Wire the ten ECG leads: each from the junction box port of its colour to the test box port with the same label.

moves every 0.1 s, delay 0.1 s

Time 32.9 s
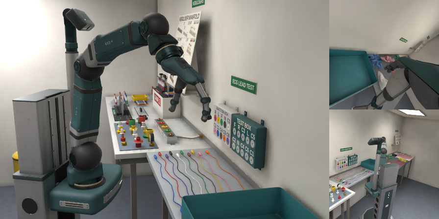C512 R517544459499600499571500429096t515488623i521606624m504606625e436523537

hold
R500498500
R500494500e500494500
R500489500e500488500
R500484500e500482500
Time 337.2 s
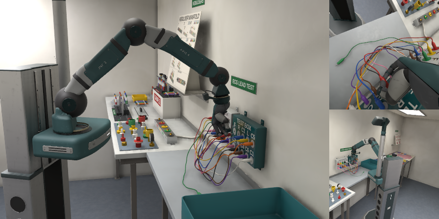C512 R559593564536577447475563574000t519536606i519556607m506546563e473494558

R504501500
R509503500
R510503501
R507501501
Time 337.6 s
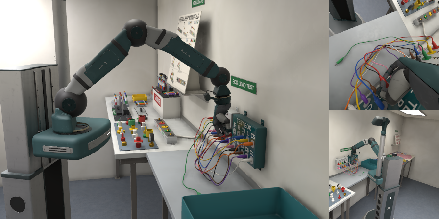C512 R562594564536577447475563574001t519535606i519556607m506546563e475496559

R505499501
R505499501
R505499501500498501500
R504499501499497502500
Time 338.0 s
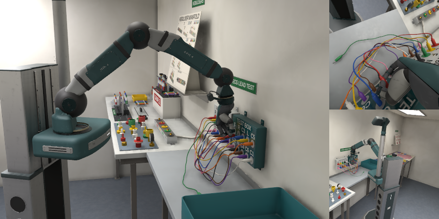C512 R564594564536577447475563574001t519535606i519556607m506546563e477498559

hold
R501499500
Rt501509496i502491495
R501499500500500500500t501511495i502489493
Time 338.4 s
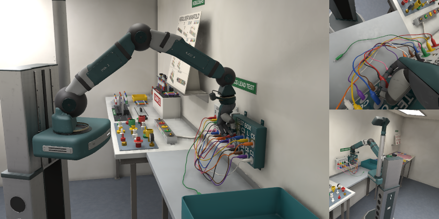C512 R565594564536577448472563573001t519535606i519556607m506546563e477499559

Rt501514493i503487491
R501499500500499501500t501516492i502485490
R502499501t501512494i501488492
R503498501500499501500
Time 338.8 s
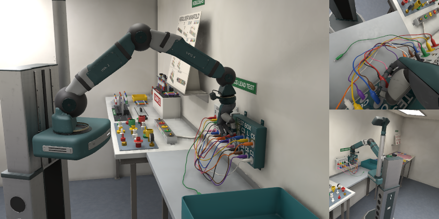C512 R565594564536577448471562573000t519536606i519556607m506546563e478499559

R503497501500499501500t501514493i502487491
R504498501t501515492i503485490
R504499501t501517490i503484488
hold
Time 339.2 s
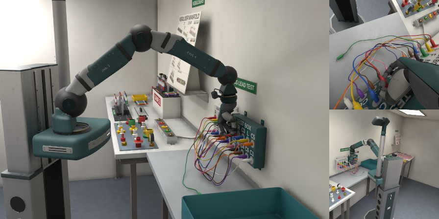C512 R566593565536578448470562572000t519536606i519556607m506546563e479500559

hold
hold
hold
hold
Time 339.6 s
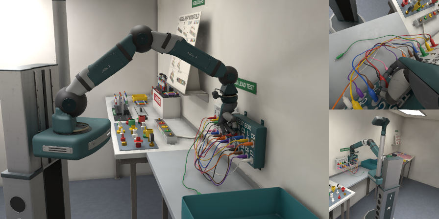C512 R566593565536578448470562572000t519536606i519556607m506546563e479500559

R501499500
R502499500
R504499500
R505499501
R506499501
R507499501
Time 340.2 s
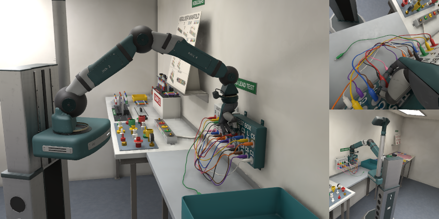C512 R566593565535578448470562572000t520536606i519556607m506546563e479501559

R507499501
R507499501
R507499500
R507499500
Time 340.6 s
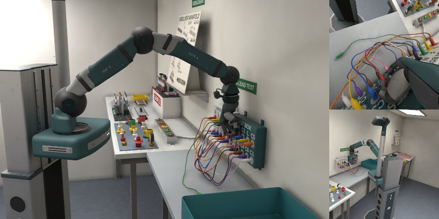C512 R567593565535578448469562572000t522537606i519557607m506546563e480502560

R508499501
R509499501t498515491i504483488
hold
R505499500
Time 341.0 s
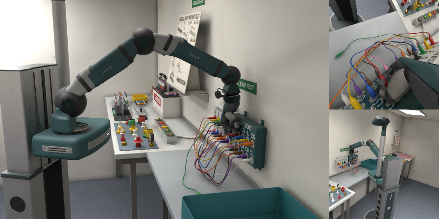C512 R569593566535578448469562572000t522537606i519557607m506546563e481503560

hold
hold
R504499500t498508496i502490494
R501498500t500501500i500499500
R495492502500500499500t500498500i500502500
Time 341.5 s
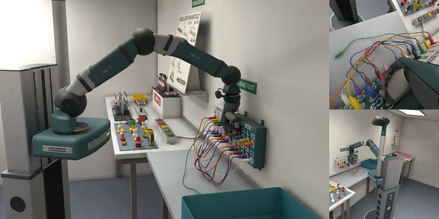C512 R569593566536578448470562572000t522537606i518557608m506546563e481503560

R488486503500501499500t500495502i499504500
R479478500501506497500t499493499i499507499m500499503
R474475495502511494500t497494501m500498507
R476478489503514493500m500498507
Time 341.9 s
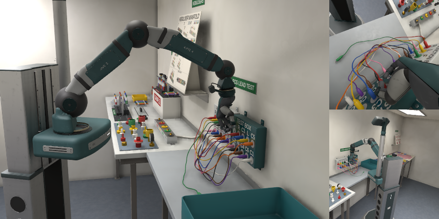C512 R561584565536577447479562575009t521531606i518564607m506544566e471492558

R480483485504516493500t497498500m500499507
R482488484504516493500m500500505
R483490483504516493500
R484492483505516493500
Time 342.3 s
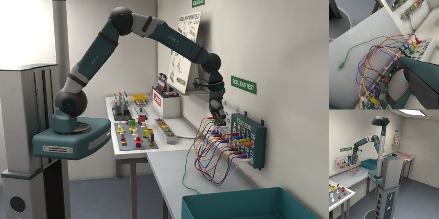C512 R553578558531576443504558581011t518529606i517566607m506543573e459483554

R485494484505516493500m500500501
R485496484505516493500
R485497483505516493500
R485499483506516493500
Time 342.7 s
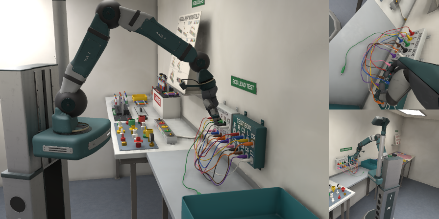C512 R547577552526577443526551582011t518529606i517566607m506543574e452479552

R486501484506516492500
R486503484506516493500
R487506484506515493500
R487509484506515492500
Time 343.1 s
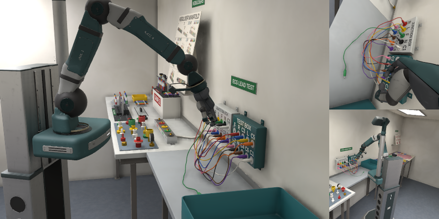C512 R541578546521580444551540576011t518529606i517566607m506543574e444476550

R488513484507515492500
R489517485507515492500
R490523486507515492500
R491530486507514492500
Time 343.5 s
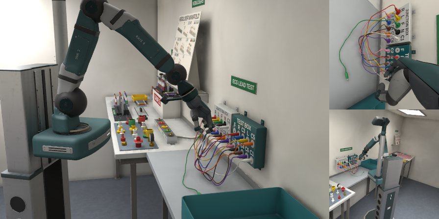C512 R535586539519584449573523564011t518529606i517566607m506543574e441475548

R492537487507514492500
R494545488507513492500
R496550490507511492500
R497553493505509494500
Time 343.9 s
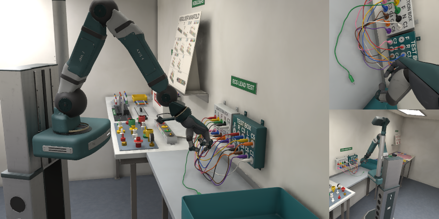C512 R533604534519587454586508551011t518529606i517566607m506543574e453480545

R498554494504507495500
R499552496503505496500
R500547498502503498500
R500538499501501499500
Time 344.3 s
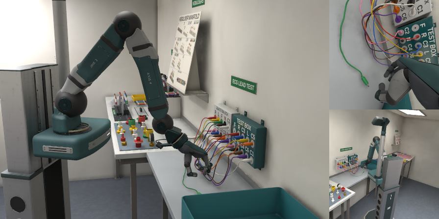C512 R533626532520588457590501544011t518529606i517566607m506543574e472493542

R499527500
R499514500
hold
R500500501
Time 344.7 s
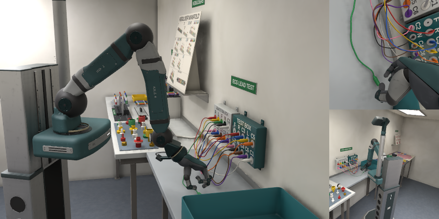C512 R532633532520588457590500543011t518529606i517566607m506543574e478499541

hold
R500500500
hold
R500503499
R501509499
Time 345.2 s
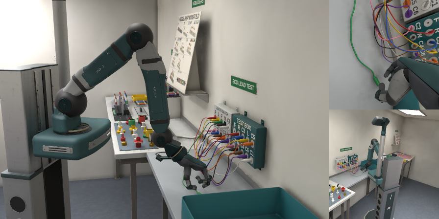C512 R532633532520588457590500543011t518529606i517566607m506543574e478499541

R502512499
R501513499
R500511500
R500509500
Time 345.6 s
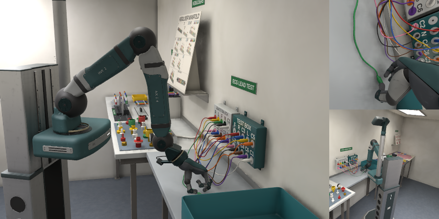C512 R533638532520588457590501543011t518529606i517566607m506543574e482504541

R500506500
R500502500
hold
hold
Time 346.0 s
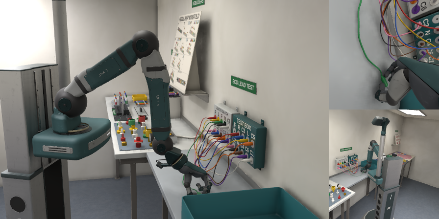C512 R533640532520588457590500543011t518529606i517566607m506543574e483505541

Rt500505501i501496501
hold
Rt500504500i501495500
R500501499500500500500i500495500
Ri500495500
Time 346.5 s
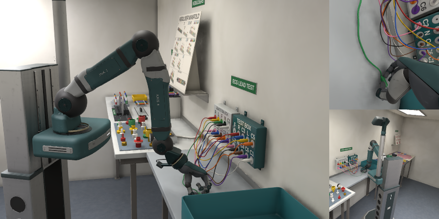C512 R533640532520588457590500543003t518534606i518561607m506543574e483505541

Rt500497500i500496500
Rt500496500i501496500
Rt500502499i500498499
R499501500t501511495i501492495m500500497
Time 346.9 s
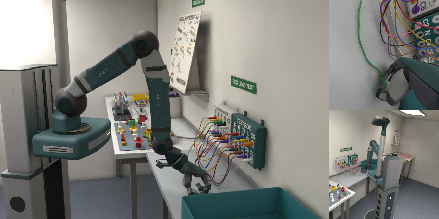C512 R533640532520588457590500543004t518531606i519556607m506543574e483505541

Rt502518491i503487491
R500495500i503487492m500500497
R500485500i503486491m500500497
R500471501498497502500m500500497
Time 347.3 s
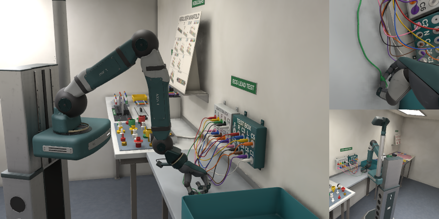C512 R533639532520588457590500543001t518534606i519557607m506543571e483504541

R499460503496494504500t500510494i502490494m500500497
R500453504494492505500t500507496i501493496m500500497
R499450505493490506500m500500497
R499448505493489507500t500509495i502491495m500500497
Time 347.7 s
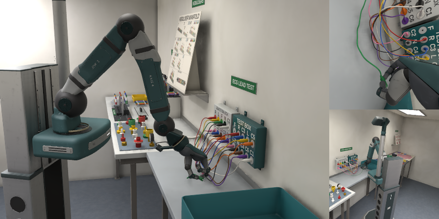C512 R533619534520586452584510553001t518534606i519557607m506543566e466487544

R499448506492488508500t500511494i502489493m500500497
R500449508492487508500t501513493i503488492m500501498
R500451509492486508500t501514492i503486491
R501455510492486508500t501516491i503485490m500501499
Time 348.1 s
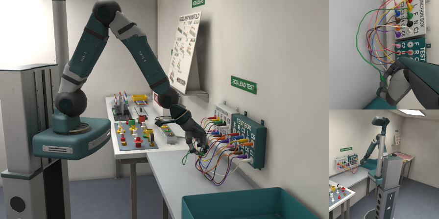C512 R532597537521582446571525566001t518534606i519557607m506544563e447477547

R502460511493485508500
R503467513493485508500t501518490i503483490
R504473514493485507500i503483489
R505479516494485506500
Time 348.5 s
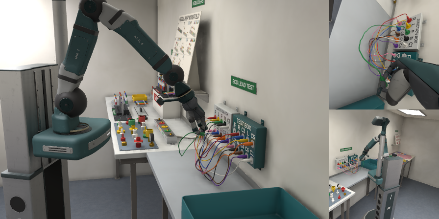C512 R533582542525578443551540576001t517535606i519557608m506545563e438474549

R506484517494485506500t502516491i503484489
R507489519494484507500t502512493i503487492m500501499
R508493520494484507500t502508496i502491495
R510497521495484506500t501510495i502490494
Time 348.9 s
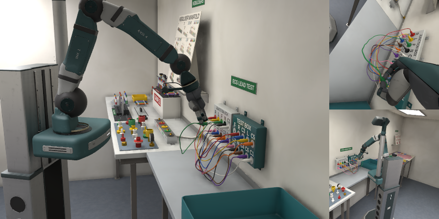C512 R536576550531576442528551582002t517534606i518557608m506546562e440474550

R512499522495484505500t501512494i502488492
R514502523495484505500t501514492i503486491
R517504524495484505500t502515491i502485489m500499501
R521508525495484505500t503516491i499484488
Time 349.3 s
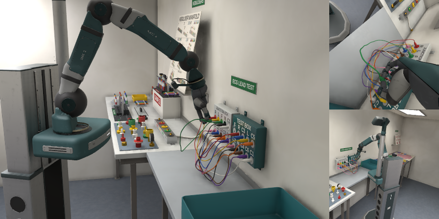C512 R541577558538574445507557582000t516536606i521556608m506546562e445476553

R525514527495483505500i503483487
R526522526496486504500t504517490
R525529523498490503500
R520530517499493501500
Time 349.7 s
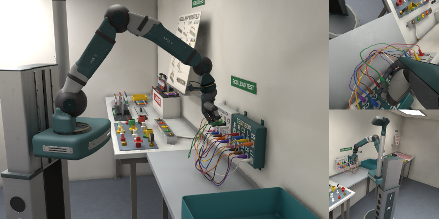C512 R553586570544574449484562577001t516535606i518556608m506545563e462486559

R513525512499496500500
R507517507500498500500
Rt503516491i503484488
Rt503512494i503488491m500501499
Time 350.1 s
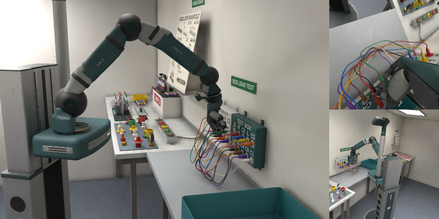C512 R557593573546574451480563575001t517535606i519556608m506545563e468490561

Rt502507497i501492494
hold
hold
Ri502492495
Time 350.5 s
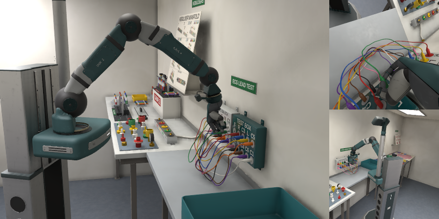C512 R557593573546574451481563575002t518534606i519556608m506546562e468490561

hold
R500500500
hold
hold
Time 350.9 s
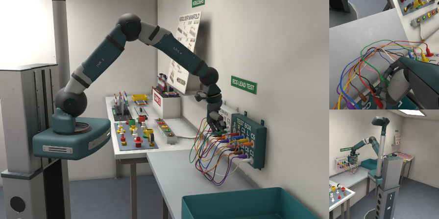C512 R557593573546574451481563576001t518535606i519556608m506546562e468490561

hold
hold
hold
hold
R504500500
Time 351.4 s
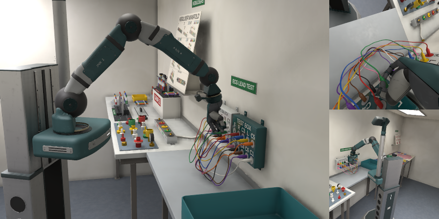C512 R557593573546574451481563576001t518535606i519556608m506546562e468490561

R508500501
R509500501
R508500501
R506500501
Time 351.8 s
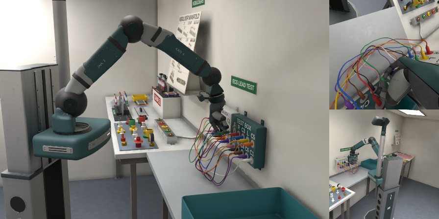C512 R560593574546574451481563575001t518535606i519556608m506546562e470492562

R505500501
R505499501
R504498501500499500500
R502499501
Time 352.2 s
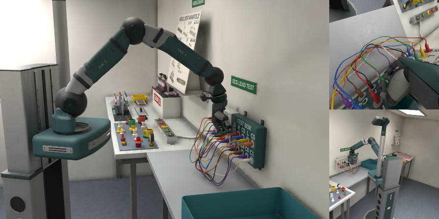C512 R563593574546574451480563575001t518535606i519556608m506546562e471493562

hold
hold
R502499500
R503498501500499501500
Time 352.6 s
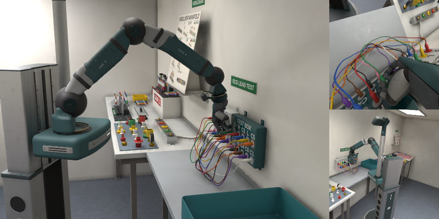C512 R563593575546574451480563575002t518534606i519556608m506546562e472494562

R505498501t500508497i501491494m500499501
R506499501t501510495i502489492
R506499501t501512494i502487491
R506499500500500500500t501514493i503486491
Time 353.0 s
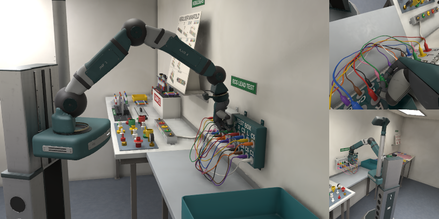C512 R564592575546574451479563575001t519534606i519556607m506545563e473495562

R506499500t501516491i503485489
R506499500t501518490i503483488
R507499500
R507499500
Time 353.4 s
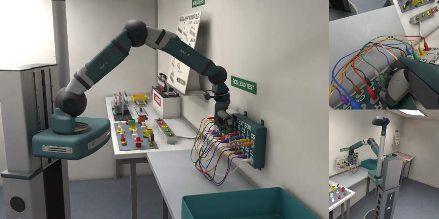C512 R565592575546574451478563575001t520535606i519556607m506545563e474496563

R508499500
R508499500
R508499500
R508500500
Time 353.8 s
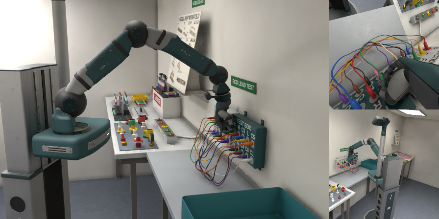C512 R566592576546574451478563575000t521535606i519557608m506545563e474496563

R506500500
R506499500
Rt498516491
hold
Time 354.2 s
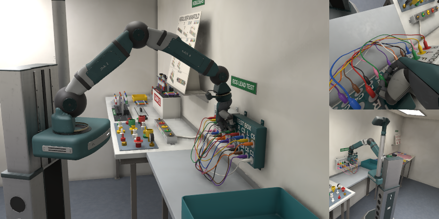C512 R567592576546574451478563575000t521535606i519557608m506545563e475497563

hold
R504499499t498512494i502486491
R502499499t499504498i500495497
R499499498t500499500i500501500
R496499497t500496501i499503500
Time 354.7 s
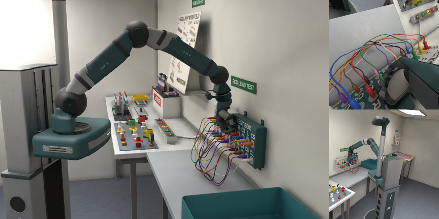C512 R566592575546574451479563575001t521535606i519558608m506545563e474496563

R492499496t500494502i500504500
R488498496t498492501i499508499m500499505
R486492498t498496499i499508499m500498507
R485485500t498499499i499504500m500498507
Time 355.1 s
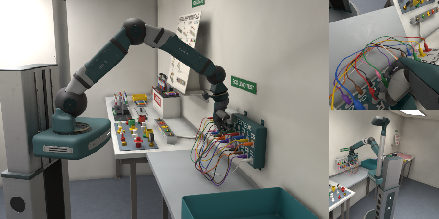C512 R563591574546574451479563575011t520529607i518564608m506544566e472494562

R482477497500501500500t498500499m500500506
R477470490501503499500i500499500m500501504
R472467484502507498500t499500500i500499500m500501503
R469467480503510497500
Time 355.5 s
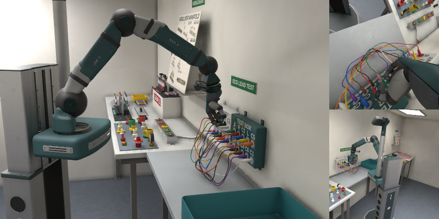C512 R553579571546574450484562577012t517528606i517566608m506543573e459483558

R469473480504513497500i500499500
R469478482505516496500
R470483485506516495500
R471486487506515495500
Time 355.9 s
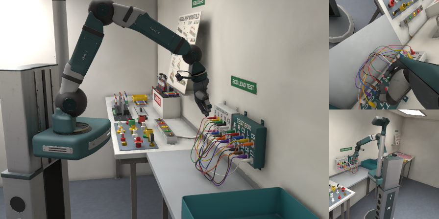C512 R539569563540574446505557582011t517528606i517566608m506543574e442475553

R472490488506515495500
R474492490507515495500
R476494492507514495500
R478495494506513496500
